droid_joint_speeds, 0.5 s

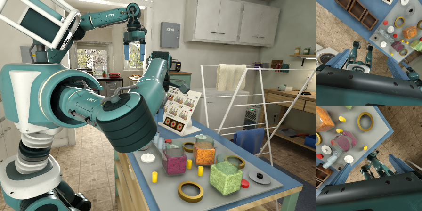R joints 75 100 -49 132 -69 108 -87, 254 -381 251, -1 1 -100, -83 -56 0, 110. L joints 149 -9 -125 51 -21 102 -131, 414 -51 467, 0 0 -100, 0 -100 0, 110. Torso joints 424. Base. Camera -160 -781 469, 70 67 -25, 70 -71 3

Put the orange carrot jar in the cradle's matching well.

[0.00, 0.00, 0.00, 0.00, 0.00, 0.00, 0.00, 0.00, 0.00, 0.00, 0.00, 0.01, 0.00, 0.00, 0.00, 0.00, 0.000, 0.010, -0.039, 0.017]
